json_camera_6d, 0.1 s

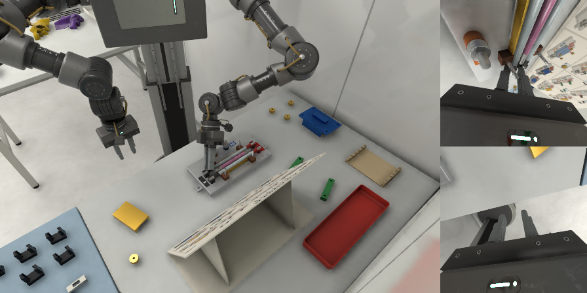R -302 19 913, 2 68 73, -80 45 -39, 32. L -37 66 959, -5 100 6, 49 8 -87, 17. Base. Camera 797, -2 -68 -73
{"right": {"position": [-0.302, 0.019, 0.913], "rotation": [0.598, 0.580, -0.554, -0.801, 0.450, -0.394], "gripper": 0.032}, "left": {"position": [-0.037, 0.066, 0.959], "rotation": [0.872, 0.008, 0.490, 0.488, 0.078, -0.869], "gripper": 0.017}, "base": [0.000, 0.000, 0.000]}

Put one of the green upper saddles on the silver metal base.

{"right": {"position": [-0.302, 0.019, 0.913], "rotation": [0.598, 0.580, -0.554, -0.801, 0.450, -0.394], "gripper": 0.032}, "left": {"position": [-0.038, 0.061, 0.955], "rotation": [0.872, 0.008, 0.490, 0.488, 0.078, -0.869], "gripper": 0.017}, "base": [0.000, 0.000, 0.000]}
